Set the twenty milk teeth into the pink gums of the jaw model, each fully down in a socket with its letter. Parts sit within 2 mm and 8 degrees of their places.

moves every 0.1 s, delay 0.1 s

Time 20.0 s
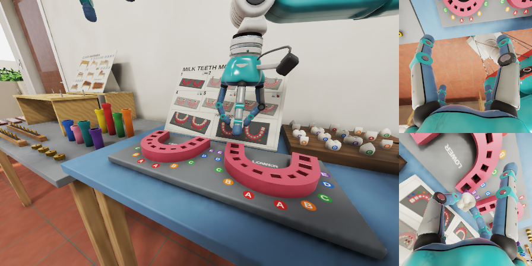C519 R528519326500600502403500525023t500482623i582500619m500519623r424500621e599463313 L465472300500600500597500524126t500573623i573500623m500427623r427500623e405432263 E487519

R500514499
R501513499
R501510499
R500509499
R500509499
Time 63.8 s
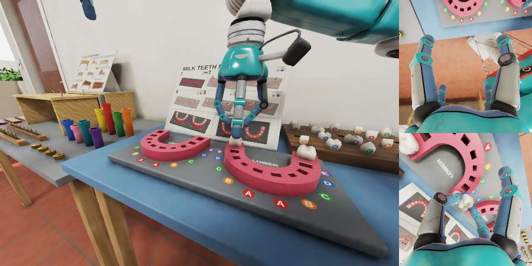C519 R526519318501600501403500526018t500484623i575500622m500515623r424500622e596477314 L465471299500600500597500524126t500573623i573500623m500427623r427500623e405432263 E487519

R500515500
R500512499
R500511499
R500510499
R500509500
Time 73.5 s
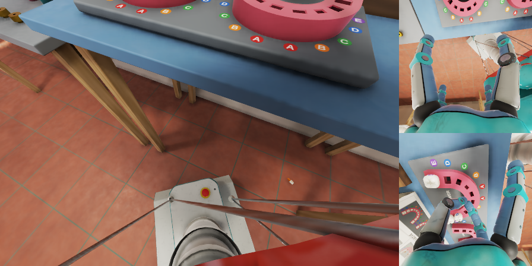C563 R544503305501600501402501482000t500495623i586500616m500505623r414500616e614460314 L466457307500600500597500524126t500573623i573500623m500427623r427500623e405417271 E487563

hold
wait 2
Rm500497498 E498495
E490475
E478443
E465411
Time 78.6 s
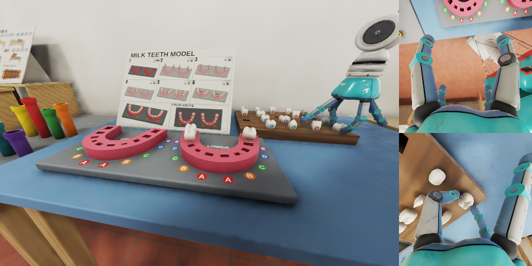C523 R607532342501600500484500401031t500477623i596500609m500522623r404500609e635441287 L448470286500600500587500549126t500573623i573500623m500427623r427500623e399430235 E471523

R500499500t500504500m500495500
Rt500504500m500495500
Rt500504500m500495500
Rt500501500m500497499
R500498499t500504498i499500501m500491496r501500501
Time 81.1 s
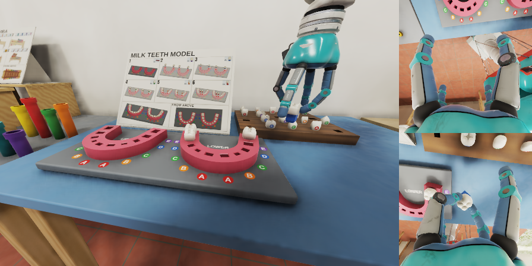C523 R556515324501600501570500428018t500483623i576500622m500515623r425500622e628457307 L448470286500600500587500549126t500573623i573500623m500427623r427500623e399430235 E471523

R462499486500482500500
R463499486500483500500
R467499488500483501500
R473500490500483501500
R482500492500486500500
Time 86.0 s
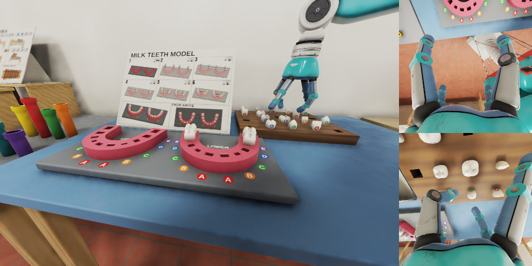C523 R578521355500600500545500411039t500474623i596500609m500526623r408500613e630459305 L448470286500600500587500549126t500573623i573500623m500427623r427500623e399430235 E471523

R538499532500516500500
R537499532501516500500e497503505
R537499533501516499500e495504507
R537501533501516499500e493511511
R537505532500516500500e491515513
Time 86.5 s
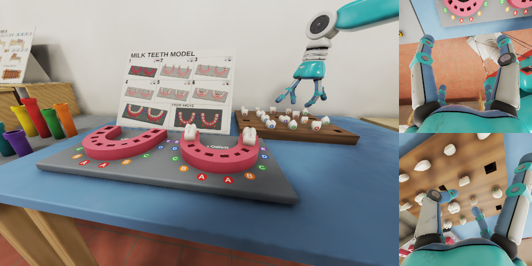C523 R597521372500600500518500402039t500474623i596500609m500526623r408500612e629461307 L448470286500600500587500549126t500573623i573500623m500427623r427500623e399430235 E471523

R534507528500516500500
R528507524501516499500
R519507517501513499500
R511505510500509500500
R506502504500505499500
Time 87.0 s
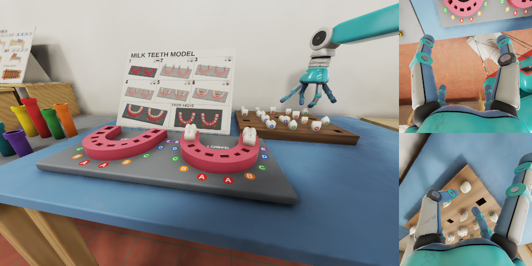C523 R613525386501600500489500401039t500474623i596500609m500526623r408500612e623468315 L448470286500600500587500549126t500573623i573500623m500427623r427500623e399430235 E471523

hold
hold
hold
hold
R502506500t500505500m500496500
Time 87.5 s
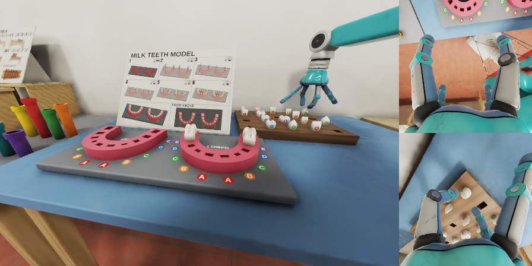C523 R614526387501600500484500401039t500474623i596500609m500526623r408500612e622469316 L448470286500600500587500549126t500573623i573500623m500427623r427500623e399430235 E471523

R503513500
R502514500t500505500m500496500
R500510499t500505500m500496500
R500506499t500505500m500496500
R500503499t500505500m500496500
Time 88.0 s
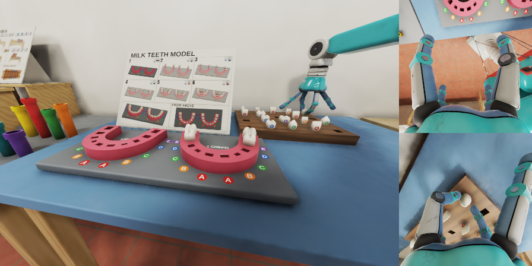C523 R615532388501600500484500401026t500482623i596500609m500521623r408500612e622472316 L448470286500600500587500549126t500573623i573500623m500427623r427500623e399430235 E471523

Rt500505500m500496500
Rt500505500m500496500
Rt500505500m500496500
Rt500500499m500496500
Rt500499499m500495500
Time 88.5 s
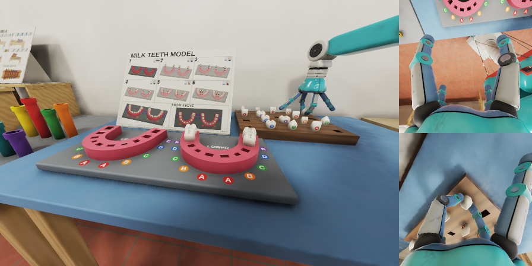C523 R615533388502600500484500401016t500486624i596500609m500516623r408500612e622472316 L448470286500600500587500549126t500573623i573500623m500427623r427500623e399430235 E471523

Rt500503499m500499500
R501495500t500508497i499500501m500494497r497500497
R501491500t500512495i496500503m500490494r499500500
R500486499t500512494i494500505m500485491r503500502
R499481498r504500503
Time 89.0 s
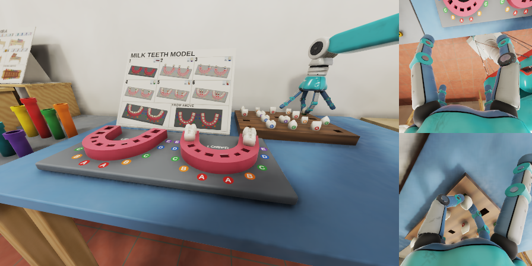C523 R615531388502600500484500401014t500488623i594500611m500516623r408500612e622472316 L448470286500600500587500549126t500573623i573500623m500427623r427500623e399430235 E471523

R496479496500503500500t500510495i495500504r505500504
R491478493500506500500i495500504m500486493r506500504
R483479488500508500500i494500504
R476481483500509501500
R468484477500509501500i496500502r504500502
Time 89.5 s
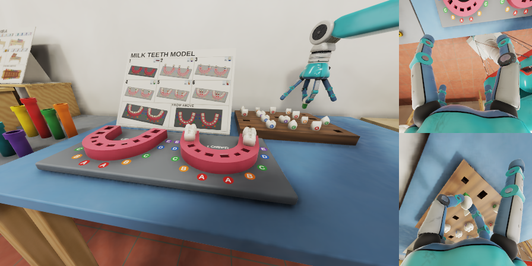C523 R609520384502600500475500403013t500488623i586500617m500515622r416500618e624466314 L448470286500600500587500549126t500573623i573500623m500427623r427500623e399430235 E471523

R462488472500510500500i495500503r505500503
R459492469499510500500i495500503
R459495469499510501500i495500503r504500502
R459497469500510501500
R459498468500510501500
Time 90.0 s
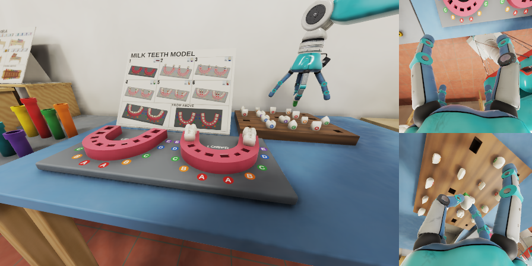C523 R587516368501600500457501410013t500488623i580500620m500515622r421500621e628461309 L448470286500600500587500549126t500573623i573500623m500427623r427500623e399430235 E471523

R459498468500510501500r502500501e497496502
R459498469499510500500
R460498469499510500500
R460499469499510501500
R459499469500510501500
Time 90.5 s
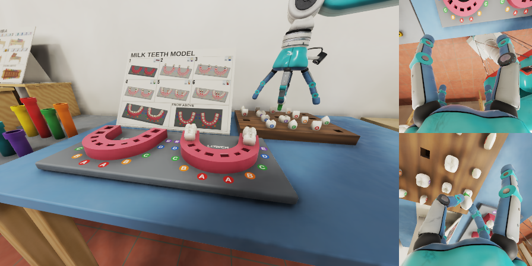C523 R565515350501600500441501419013t500488623i579500621m500515622r424500622e626460311 L448470286500600500587500549126t500573623i573500623m500427623r427500623e399430235 E471523

R458499469500510500500
R458498470500510500500
R458499471499510501500
R458499472499510501500
R457499472500510500500
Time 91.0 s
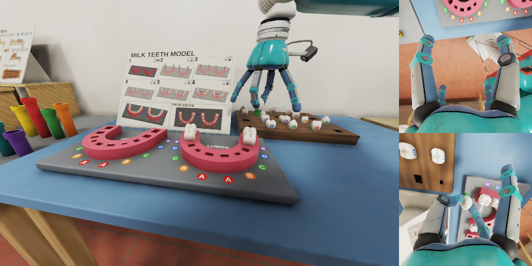C523 R539515333500600500426500433013t500488623i579500621m500515622r424500622e610469324 L448470286500600500587500549126t500573623i573500623m500427623r427500623e399430235 E471523

R456499473500510500500
R456498474500510501500
R455498475500510501500
R455499477499510500500
R460499481499510500500
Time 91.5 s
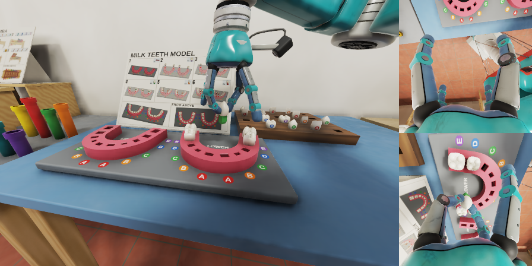C523 R516515320500600501415501447013t500488623i579500621m500515622r424500622e589473333 L448470286500600500587500549126t500573623i573500623m500427623r427500623e399430235 E471523

R467500484500510500500
R477500489501508501500
R485500493500505501500
R493499497500503500500
hold
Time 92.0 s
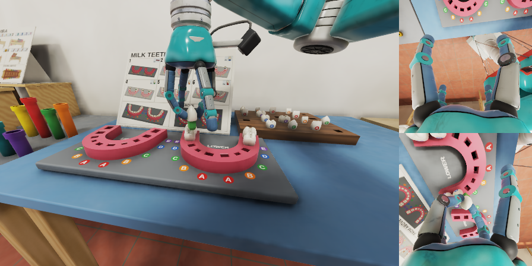C523 R502516314500600501409500459013t500488623i579500621m500515622r424500622e570475335 L448470286500600500587500549126t500573623i573500623m500427623r427500623e399430235 E471523

R501499499
hold
hold
hold
R500507498499500501500
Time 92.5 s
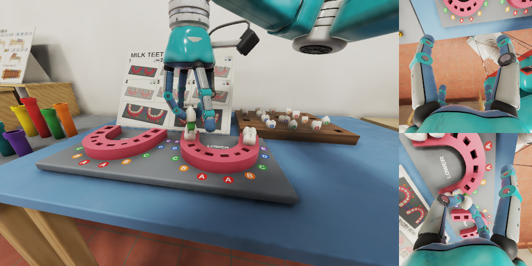C523 R502516314500600501408501460013t500488623i579500621m500515622r424500622e569475335 L448470286500600500587500549126t500573623i573500623m500427623r427500623e399430235 E471523

R500515497
R501516498e501507499
R500514499e500505499
R500512499
R501511499
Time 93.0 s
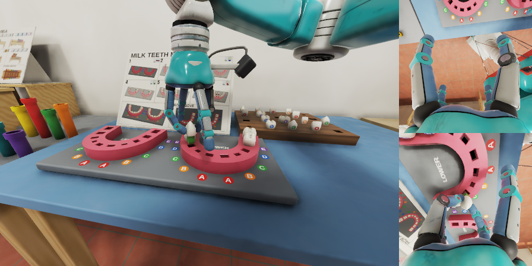C523 R502524313500600500408500460013t500488623i579500621m500515622r424500622e570479335 L448471286500600500587500549126t500573623i573500623m500427623r427500623e399431235 E471523

R501510500
R500509500
R500507499i499500500m500485492
R500504499
R500502499
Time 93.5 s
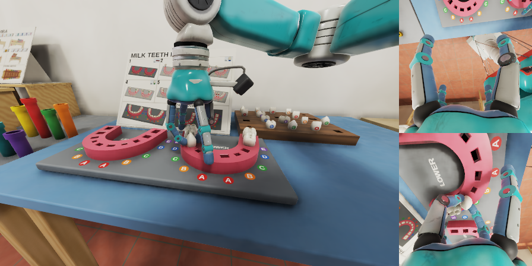C523 R502530313499600500408500460013t500488623i578500621m500515622r424500622e571482335 L448471286500600500587500549126t500573623i573500623m500427623r427500623e399431235 E471523

Ri498500501
hold
hold
R500500500t500505498m500493497
R500499500t500499500i501500499m500499500
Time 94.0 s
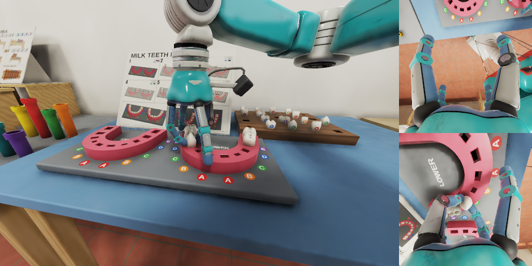C523 R502530313499600500408499460013t500488623i576500622m500515622r424500622e571482335 L448471286500600500587500549126t500573623i573500623m500427623r427500623e399431235 E471523

Rt500498500m500501500
Rt500497500m500503500
R501497499t500497500m500504500
R501493499t500491500i506500497m500509500r494500497
R500487499t500489500i510500494m500509501r488500493
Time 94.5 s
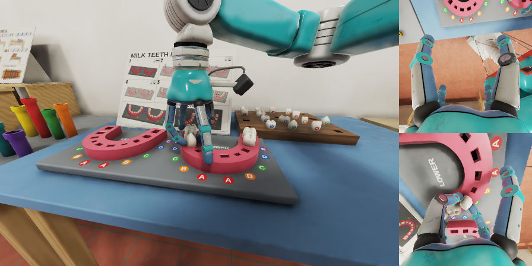C523 R502529313499600500408500460021t500484624i577500621m500518622r424500622e571482335 L448471286500600500587500549126t500573623i573500623m500427623r427500623e399431235 E471523

R501482500500499500500i511500493r486500491
R506481502500496500500i511500493r487500491
R512484504500493500500r490500493
R520490507500491500500i506500496r493500495
R528495510500489500500i505500496
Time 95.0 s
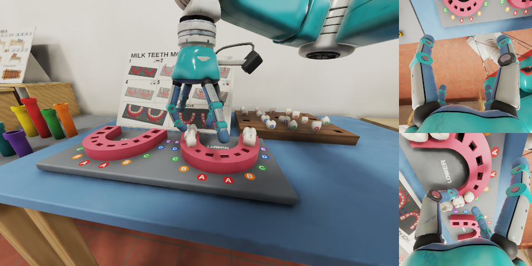C523 R507521315499600500413499451039t500473624i591500612m500526623r405500610e576477335 L448471286500600500587500549126t500573623i573500623m500427623r427500623e399431235 E471523

R539499515500489499500i505500496
R547499518500489499500r499500499
R549499519500488500500
R549499519500488500500
R550499519500489500500
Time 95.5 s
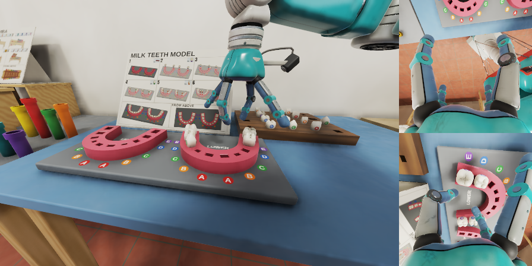C523 R529521324500600499424500435039t500473624i596500608m500526623r404500609e598474330 L448471286501600500587500549126t500573623i573500623m500427623r427500623e399431235 E471523

R550499519501489500500
R549499519501488500500
R549498519500488499500
R549498520500488499500
R549499520501488500500
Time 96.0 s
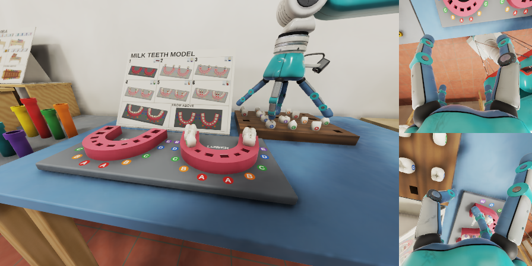C523 R556521335501600499440500420039t500473624i597500608m500526623r404500609e623464314 L448471286501600500587500549126t500573623i573500623m500427623r427500623e399431235 E471523

R550499519501488500500
R550499519500488499500
R549499519500488499500
R549499520501488500500
R550501520501488500500
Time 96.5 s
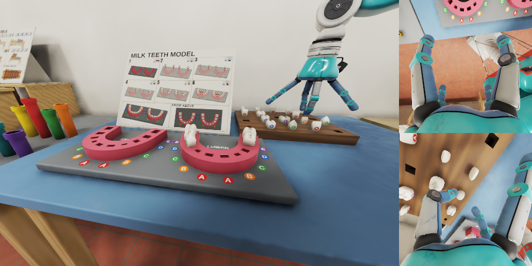C523 R584521346501600499460500409039t500473624i597500608m500526623r404500609e633451298 L448471286500600500587500549126t500573623i573500623m500427623r427500623e399431235 E471523

R548504519500488499500
R543507517500488499500
R536508514501489500500
R526507510501491500500
R516505505500493499500
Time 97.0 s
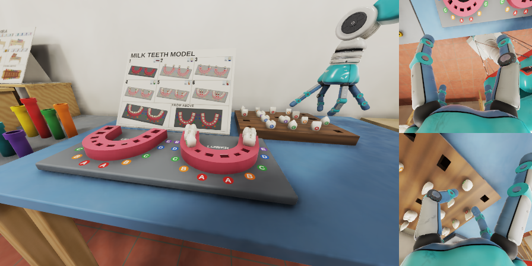C523 R607524356501600500480500402039t500473624i597500608m500526623r404500609e634447293 L448471286500600500587500549126t500573623i573500623m500427623r427500623e399431235 E471523

R507502502
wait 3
R500499500
hold
hold
R500506499500500501500t500505500m500495500
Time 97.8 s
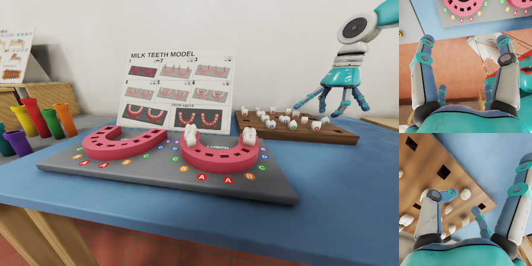C523 R610526357502600500484500401039t500473624i597500608m500526623r404500609e634448294 L448471286500600500587500549126t500573623i573500623m500427623r427500623e399431235 E471523

R500514499t500506500
R500515499t500506500m500494500
R500511499t500506500m500494500
R500506499t500506500m500494500
R500503499t500506500m500494500
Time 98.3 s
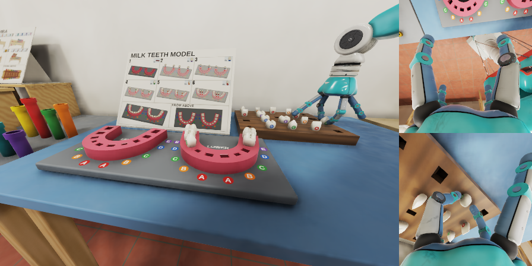C523 R610532357501600499485499401025t500481624i597500608m500520624r404500609e634450295 L448471286500600500587500549126t500573623i573500623m500427623r427500623e399431235 E471523

Rt500506500m500494500
R500500500t500506500m500494500
Rt500501499
Rt500505497i499500501m500493496r501500501
Rt500508495i495500504m500487493r504500503
R501498499t500512493m500484490r505500504
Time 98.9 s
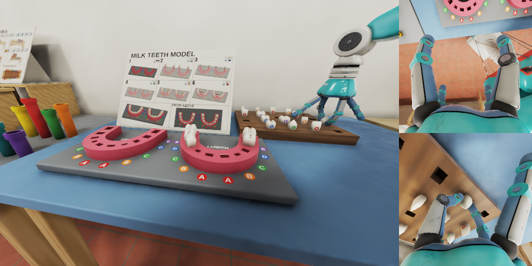C523 R610533357501600499485500401015t500486624i596500609m500514624r404500609e634451296 L448471286500600500587500549126t500573623i573500623m500427623r427500623e399431235 E471523

R501495499t500511494i495500504r505500504
R500491499t500511494i495500504r505500504
R500485500t500511495i495500504r505500504
R499481499i494500504r506500504
R496479496500496500500i494500504r506500504
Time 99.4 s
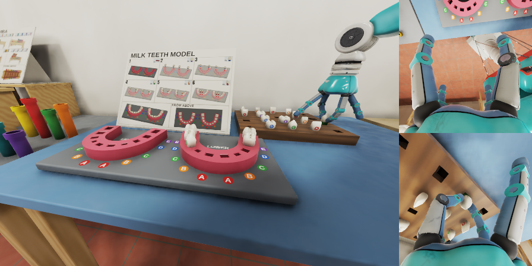C523 R610529357501600500484500401013t500487623i589500615m500514623r412500615e634448294 L448471286500600500587500549126t500573623i573500623m500427623r427500623e399431235 E471523

R490478493500491500500i494500504m500485492r506500504
R482479488500489500500i494500503r506500503
R474482483500487500500i494500503r505500503
R465484478500486500500e501498496
R457488473500486500500i495500502r504500502
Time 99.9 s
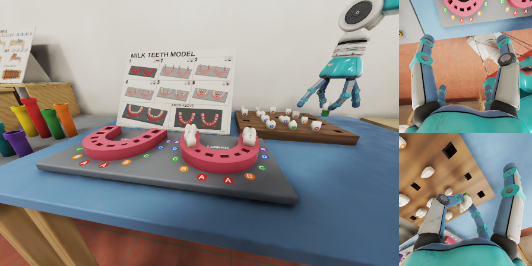C523 R602519352501600500501500400013t500487623i580500619m500514623r420500620e634444291 L448471286500600500587500549126t500573623i573500623m500427623r427500623e399431235 E471523

R454491472500486500500
R454493471500486500500
R454496471500486501500
R454498471499486501500
R454499472499486500500
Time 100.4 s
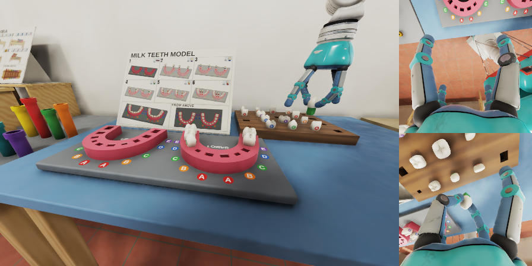C523 R577515337501600501528500404013t500487623i576500621m500514623r423500621e633447295 L448470286500600500587500549126t500573623i573500623m500427623r427500623e399430235 E471523

R454499472500486500500
R454499472500486500500
R454499471499486500500
R454499471499486500500e460527542
R455499472500486500500e453523539
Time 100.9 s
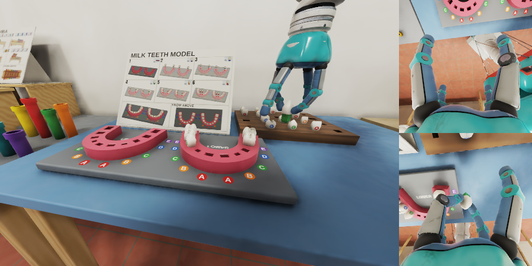C523 R551515321501600500553500415013t500487623i576500621m500514623r423500621e622463314 L448470286500600500587500549126t500573623i573500623m500427623r427500623e399430235 E471523

R460499475500486501500e452518531
R466500478500486501500
R476500485500489501500
R486500490500492500500
R494500495
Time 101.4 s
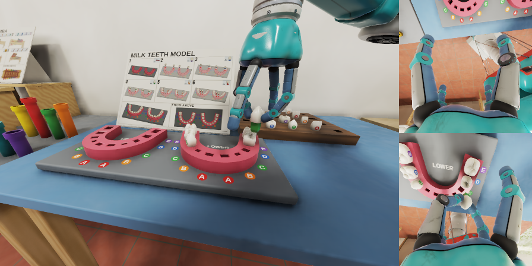C523 R531515309500600501572500431013t500487623i576500621m500514623r423500622e599472330 L448470286500600500587500549126t500573623i573500623m500427623r427500623e399430235 E471523

hold
hold
hold
hold
R499507499500500501500
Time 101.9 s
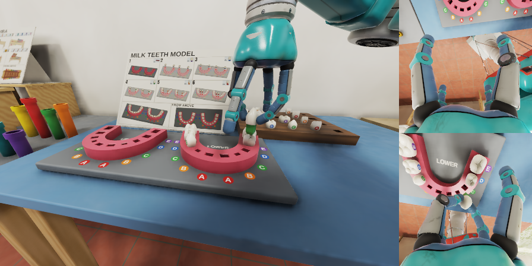C523 R529516308501600501575500433013t500487623i576500621m500514623r423500621e596473331 L448470286500600500587500549126t500573623i573500623m500427623r427500623e399430235 E471523

R498515500500500502500
R499517500
R500515500
R500512499
R500510499
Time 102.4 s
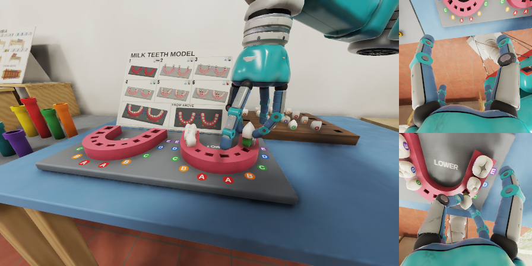C523 R528524308499600500575501434013t500487623i576500621m500514623r423500621e597478330 L448470286500600500587500549126t500573623i573500623m500427623r427500623e399430235 E471523

R501510499
R501509500
R500507500
R500505499
hold
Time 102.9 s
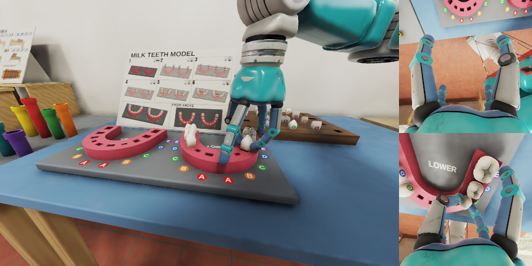C523 R529529308499600501575501433013t500487623i576500621m500514623r423500622e597481330 L448470286500600500587500549126t500573623i573500623m500427623r427500623e399430235 E471523

hold
Rt500509496m500489495r501500500
R501499499t500503499m500496499
Rt500499500m500501500r499500500
R500498500t500498500m500502500r499500500
R500497500t500497499m500503499
R500494499t500496499m500504499
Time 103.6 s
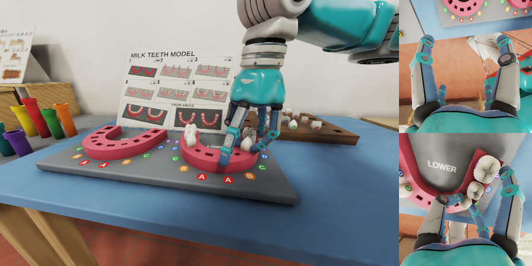C523 R529529308499600501575501433017t500485624i576500621m500516624r423500621e598481330 L448470286500600500587500549126t500573623i573500623m500427623r427500623e399430235 E471523

R501487499t500492500i509500495m500508500r491500495
R502481500i512500494m500506500r489500493
R505481503500504500500i515500491r489500493
R510485507500509500500r490500493
R518492513500513500500i509500494r491500493
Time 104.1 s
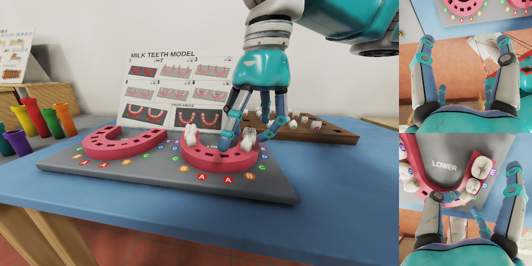C523 R529523309499600501573501432032t500477624i586500616m500522623r414500616e599477330 L448470286500600500587500549126t500573623i573500623m500427623r427500623e399430235 E471523

R525497518499515499500r493500494
R534499525499516500500i505500496r495500496
R541499531500516500500
R544498533501516500500
R543498533500515500500
